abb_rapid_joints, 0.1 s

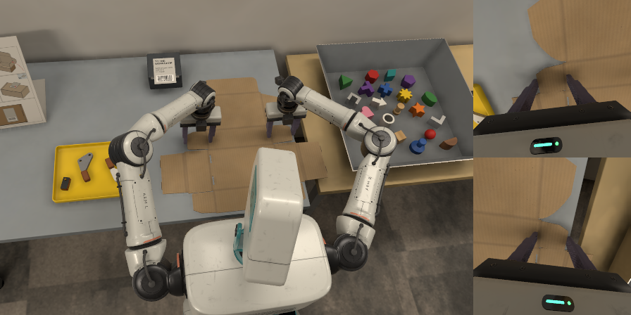R joints 104 32 -106 79 -79 87 46, 542 -211 20, 0 -6 -100, -1 -100 6, 76. L joints 115 8 -128 69 -55 73 47, 545 85 20, 0 6 -100, 0 -100 -6, 75. Torso joints 198. Base. Camera -154 149 1250, 44 -14 -89, -15 -99 8
T_ROB_R: MoveAbsJ [104.2,32.3,-106.1,79.2,-79.1,86.6,45.5], vmax, fine, tool0;
T_ROB_R: g_MoveTo 76.4;
T_ROB_L: MoveAbsJ [115.4,7.8,-127.9,69.2,-54.6,73.5,46.7], vmax, fine, tool0;
T_ROB_L: g_MoveTo 75.3;
Set_torso [198.4];
Set_base [0.0,0.0,0.0];

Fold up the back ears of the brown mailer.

T_ROB_R: MoveAbsJ [104.2,30.4,-104.1,77.8,-76.8,86.0,45.7], vmax, fine, tool0;
T_ROB_R: g_MoveTo 74.4;
T_ROB_L: MoveAbsJ [115.4,13.5,-124.3,72.0,-56.9,73.9,45.9], vmax, fine, tool0;
T_ROB_L: g_MoveTo 73.4;
Set_base [-0.1,0.1,0.0];
